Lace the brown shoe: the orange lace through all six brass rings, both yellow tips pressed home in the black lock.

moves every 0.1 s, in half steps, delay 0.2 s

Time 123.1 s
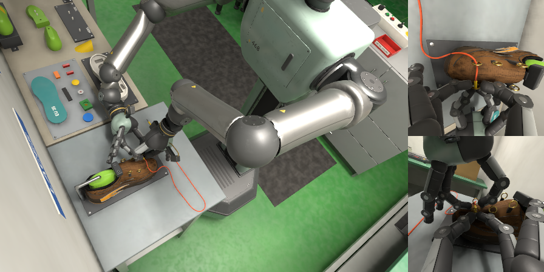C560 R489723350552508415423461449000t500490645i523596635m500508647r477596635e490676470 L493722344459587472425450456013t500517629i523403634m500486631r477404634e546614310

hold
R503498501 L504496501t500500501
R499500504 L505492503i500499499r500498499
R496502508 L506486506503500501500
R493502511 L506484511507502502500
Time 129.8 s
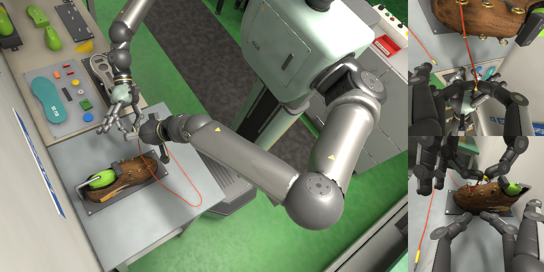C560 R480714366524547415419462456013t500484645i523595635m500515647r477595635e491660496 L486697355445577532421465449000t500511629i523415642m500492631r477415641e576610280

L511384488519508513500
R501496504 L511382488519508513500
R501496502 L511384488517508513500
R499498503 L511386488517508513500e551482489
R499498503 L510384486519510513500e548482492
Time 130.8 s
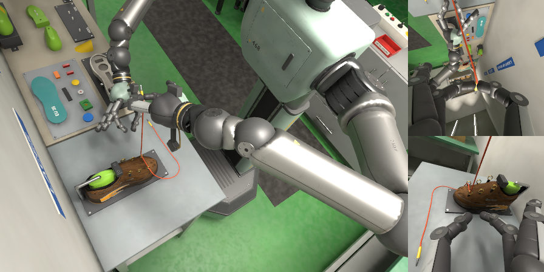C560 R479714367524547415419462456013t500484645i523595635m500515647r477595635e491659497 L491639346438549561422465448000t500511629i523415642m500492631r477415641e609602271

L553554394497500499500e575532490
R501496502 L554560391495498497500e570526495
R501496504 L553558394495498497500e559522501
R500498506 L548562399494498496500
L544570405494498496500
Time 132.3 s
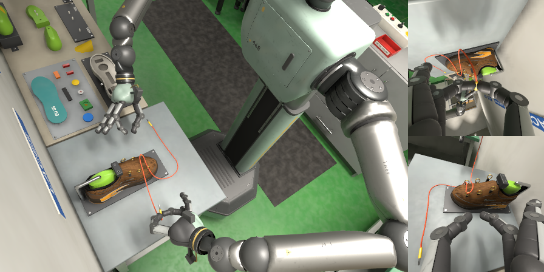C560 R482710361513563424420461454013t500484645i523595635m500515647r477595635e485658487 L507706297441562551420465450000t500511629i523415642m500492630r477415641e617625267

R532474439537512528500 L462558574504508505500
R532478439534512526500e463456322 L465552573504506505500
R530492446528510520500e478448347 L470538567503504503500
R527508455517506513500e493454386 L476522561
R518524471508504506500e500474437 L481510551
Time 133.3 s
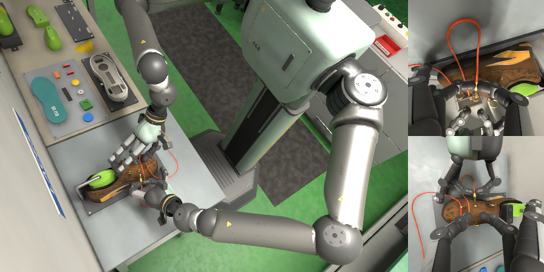C560 R492710338482587453425457449013t500484645i523595635m500515647r477595635e475649438 L493726326442557558418464455000t500511629i523415642m500492630r477415641e597639272

R500502500
hold
hold
hold
L501498502
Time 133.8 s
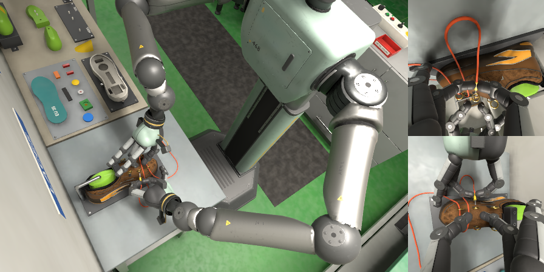C560 R492713337482587453425457449013t500484645i523595635m500515647r477595635e475650438 L493726326443557558418464455000t500511629i523415641m500492630r477415641e597639272

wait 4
R499498504 L499498504
hold
hold
R501498504
hold
L501498504501500502500
R502500499500498500500 L499496504508504504500
R501502497 L500494506515506506500
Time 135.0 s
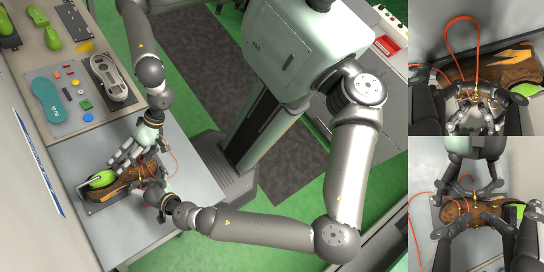C560 R491712337482587453425457449013t500484645i523595635m500515647r477595635e475650439 L492726326443557558418464455000t500511629i523415641m500492630r477415641e596639272

R499506498500496500500 L499492509515506506500
R499506498500496500500 L500492513510504505500
R499506498 L499488515505502503500
R502504499500498500500 L499486515
L499486515
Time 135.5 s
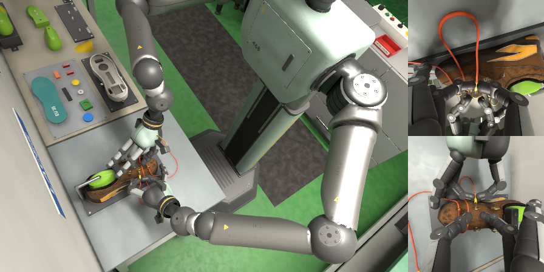C560 R491714336483587453427457447013t500484645i523595635m500515647r477595635e475651438 L492724328443549566418465455000t500511629i523415641m500492630r477415641e596642273

R501498502 L499488515
L498488511e490492501
L499490509
L499492509
L501496508
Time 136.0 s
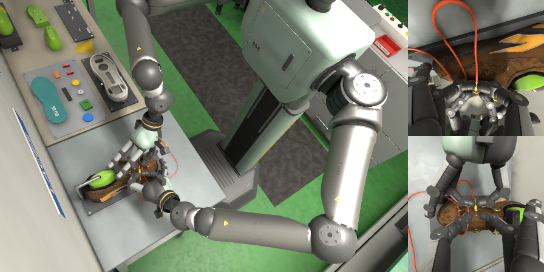C560 R491714336484587453427457446013t500484645i523595635m500515647r477595635e475651438 L491721331443549566418466455000t500510629i523415641m500492630r477415641e596640273

hold
hold
hold
hold
hold
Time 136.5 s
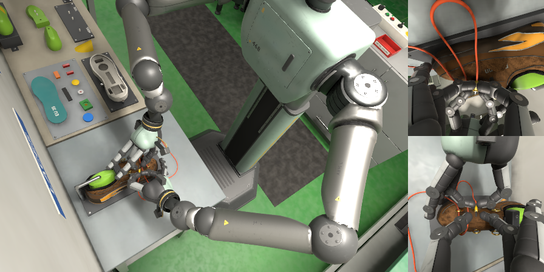C560 R491714336484587453427457446013t500484645i523595635m500515647r477595635e475651438 L491721331443549566418466455000t500510629i523415641m500492630r477415641e596640273

hold
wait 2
R502498499
R503498497
R504498499
hold
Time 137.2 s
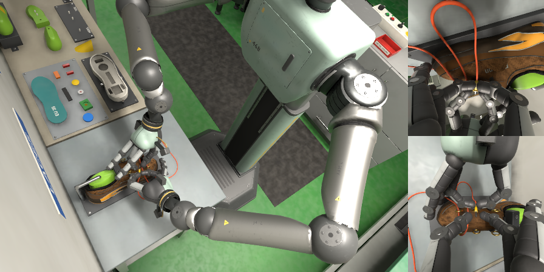C560 R491714335484587453427457446013t500484645i523595635m500515647r477595635e475651438 L491721331443549566418466455000t500510629i523415641m500492630r477415641e596640273

hold
Rt500504500i500507494m500497500r500507494
Rt500506500m500495500
hold
Rt500506500m500495500
Rt500506500m500495500
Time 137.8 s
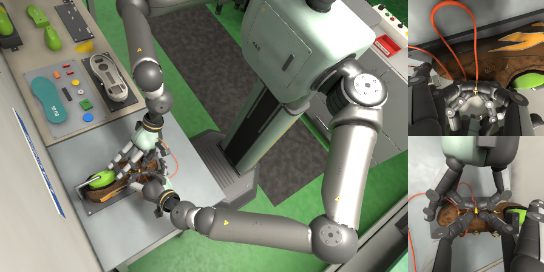C560 R492714335484587453427457446005t500488645i523599632m500511647r477599632e476651437 L491721331443549566418466455000t500510629i523415641m500492630r477415641e596640273

Rm500495500
Rt500502499m500497499
Rt500503498i500500499m500495497r500500499
Ri500499501r500499501
Ri500499501r500499501
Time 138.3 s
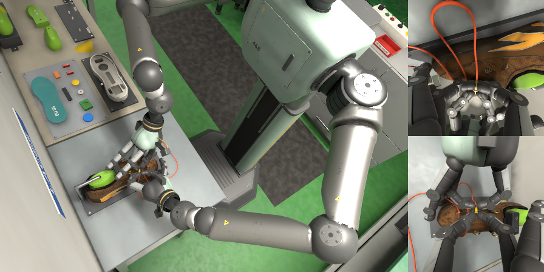C560 R492714335484587453427457446001t500491646i523600632m500509647r477600632e475651438 L491721331443549566418466455000t500510629i523415641m500492630r477415641e596640273

Ri500499500r500499500
hold
hold
Ri500496503r500496503
hold
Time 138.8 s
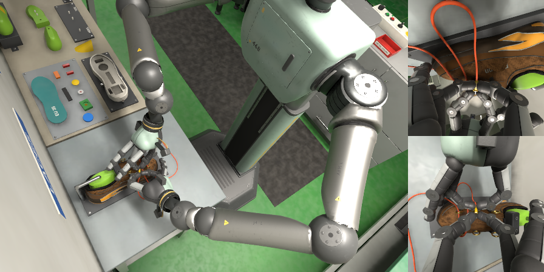C560 R492715335484587453427457446001t500491645i523597634m500509647r477597634e476651438 L491721331443549566418466455000t500510629i523415641m500492630r477415641e596640273

hold
hold
hold
hold
hold
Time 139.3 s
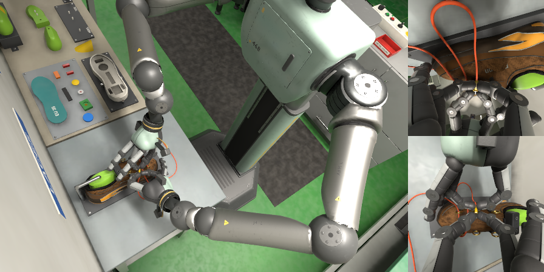C560 R492715335484587453427457446001t500491645i523593637m500509647r477593637e476651438 L491721331443549566418466455000t500510629i523415641m500492630r477415641e596640273

hold
hold
hold
hold
hold
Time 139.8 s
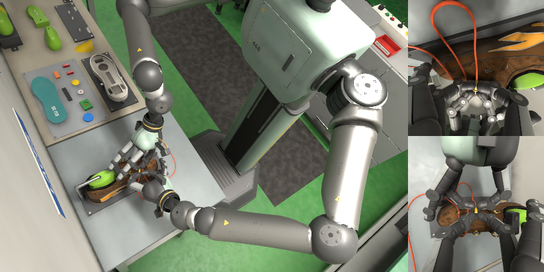C560 R492715335484587453427457446001t500491645i523593637m500509647r477593637e476651438 L491721331443549566418466455000t500510629i523415641m500492630r477415641e596640273

hold
hold
hold
hold
hold
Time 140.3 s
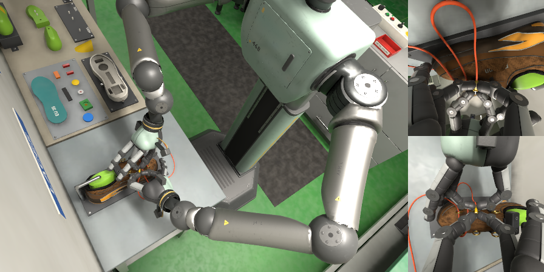C560 R492715335484587453427457446001t500491645i523593637m500509647r477593637e476651438 L491721331443549566418466455000t500510629i523415641m500492630r477415641e596640273

hold
hold
hold
hold
hold
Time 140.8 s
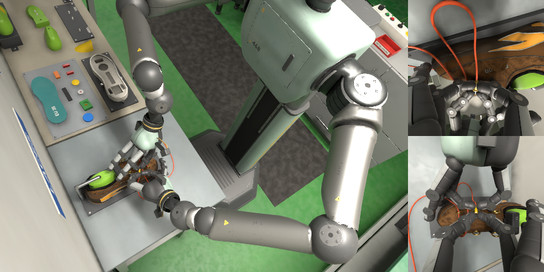C560 R492715335484587453427457446001t500491645i523593637m500509647r477593637e476651438 L491721331443549566418466455000t500510629i523415641m500492630r477415641e596640273

hold
hold
hold
L500498506t500499500m500503498
Lt500499500m500501500
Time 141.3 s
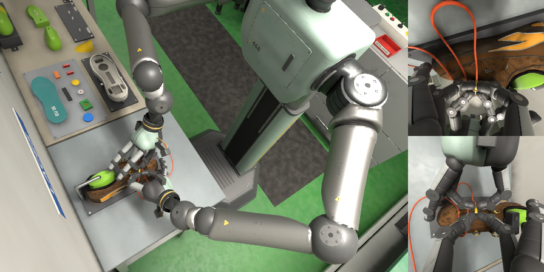C560 R492715335484587453427457446001t500491645i523593637m500509647r477593637e476651438 L491721331443549566418466455000t500510629i523415641m500492630r477415641e596640273

L501498504t500501500m500499500
hold
R500496506 L503496501t500502500m500498500
R501492508 L505494496t500502500
R500486513 L509490495496498499500t500505500i500498499m500495500r500498499
R501480515 L509484497491496499500t500505500i500491494m500495500r500490494
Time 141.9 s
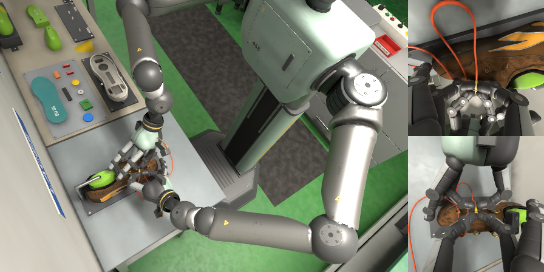C560 R491714335484587453427457446000t500491645i523593637m500509646r477593637e475651438 L491720331443548567418466455002t500511629i523415641m500491631r477415641e596640272

R501480516496498499500 L504476507480488496500i500488492m500495500r500488492
R499484515491496497500 L500472519466480494500i500488492r500488491
R494490519480492490500 L496470527460476493500i500491494r500491493
R492494520468488486500 L493468530459476491500i500494495r500493495
R486496522461486484500 L491468530457476491500i500497497
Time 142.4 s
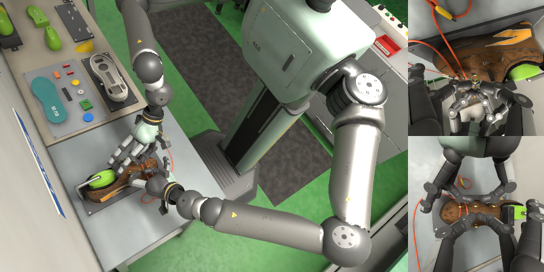C560 R491710338486585448428456447000t500492645i523593637m500507646r477593637e474651448 L492716332439561550422460453012t500516629i523403633m500485631r477403634e597632271

R486496520458484482500 L492472528460476493500i500498498e426454525
R485498518456484483500 L491482522469482496500i500498498e427464529
R485500518454484484500 L489494516480488496500e437480527
R487498517454484484500 L489502512491494499500e460494518
R489498516457484485500 L492504507
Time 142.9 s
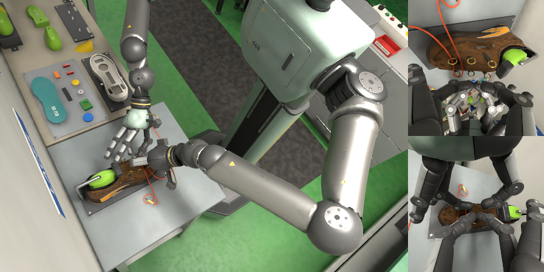C560 R488709343507562422427450454000t500492645i523593637m500507646r477593637e481659477 L490710338436576515428448454013t500516629i523401633m500485631r477398629e582622276

R491498511466488488500 L497504503i500497498
R494500508476492491500
R499500504488494496500 L502498499500500500500i500496496
R503500501495498497500 Li500497497
hold
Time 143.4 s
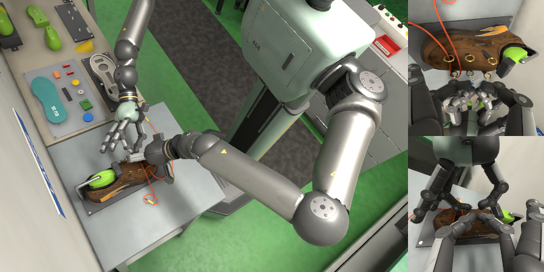C560 R486709346522534409426445462000t500492645i523593637m500507646r477593637e486663484 L488711339436576512428447454013t500516629i523400632m500485631r477398629e579622278

R504498501500500500500
hold
hold
hold
hold
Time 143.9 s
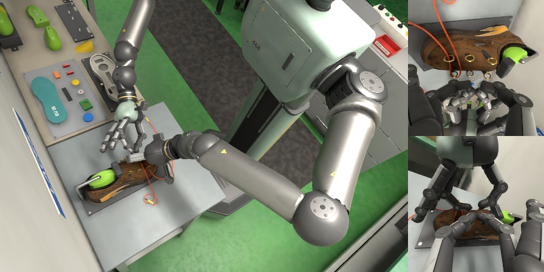C560 R486708346523532408426445462000t500492645i523593637m500507646r477593637e486663484 L488711339437576512428447454013t500516629i523398629m500485631r477398629e579622278

hold
R503500497 L504500499
hold
L504498499
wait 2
L506498494504496492500t500502500m500498500
Rt500499500i500503498m500500499r500503498 L510496486508494485500
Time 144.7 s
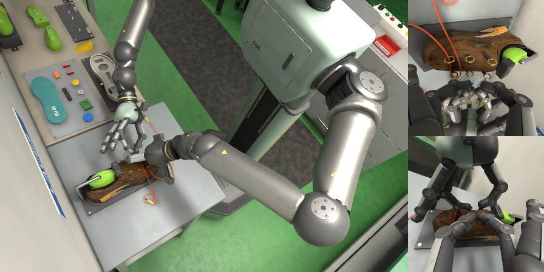C560 R486709345523532408426445462000t500492645i523593637m500507646r477593637e486664484 L488711339437576512428447454013t500516629i523398629m500485631r477398629e579622278

Rt500495500i500507495m500504501r500507495 L515494476514488474500
Rt500492500i500509493m500507501r500509493 L520494466521484463500
Ri500507494r500507494 L524494458525480456500
L525494454526478453500
Ri500502498 L527502455522478459500
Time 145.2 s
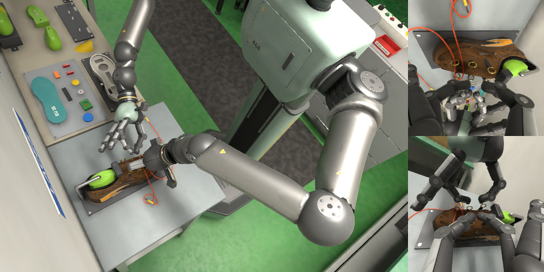C560 R486709345523532408426445462006t500488645i523600632m500511646r477600632e486664484 L492711332454587517424471441017t500518629i523398629m500483631r477398629e580617277

Ri500503497r500503497 L528512457514478466500
L530524456503476472500e487498506
L530532458495476479500e484498510
L526536459492476482500e489506504
L526536464491480486500
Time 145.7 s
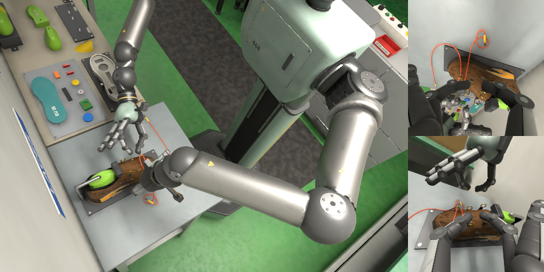C560 R486709345523532408425445462012t500484645i523600632m500514647r477600632e486664484 L500714320480596521436504423017t500518629i523398629m500483631r477398630e578616279

L520538472492484490500
L513536483496490493500
L506536492
L504536499
L503534501
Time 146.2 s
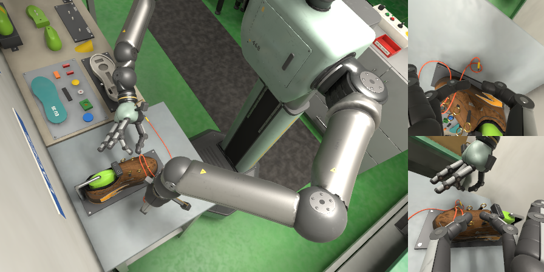C560 R486709345523532408426445462012t500484645i523600632m500514647r477600632e486664484 L504724312488598514448505415017t500518629i523398629m500483631r477398630e576621279

L502530499
L503524501
L503514501
hold
L502500499
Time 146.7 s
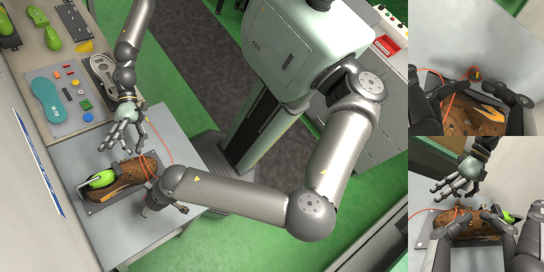C560 R486709345523532408426445462012t500484645i523600632m500514647r477600632e486664484 L504733312488598514448505415017t500518629i523398629m500483631r477398630e575626280

hold
hold
hold
L501506502497498492500
L499516503494496483500
L497522503495494479500
